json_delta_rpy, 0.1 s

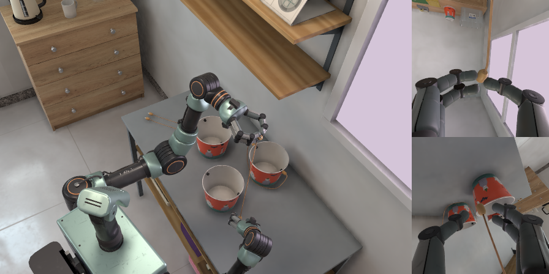R 525 -96 211, 39 62 -68, -64 71 29, 38, tips 0 -28 146, 12 27 147, -12 27 147. L 524 -96 713, 7 -98 -18, 100 7 0, 7, tips 0 13 130, 12 -12 131, -12 -8 130. Base. Camera -88 -508 1576, 44 46 -77, 75 -66 4

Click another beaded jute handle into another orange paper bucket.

{"right": {"position": {"x": 1.6, "y": 2.1, "z": -0.8}}, "left": {"grip": 0.02}}
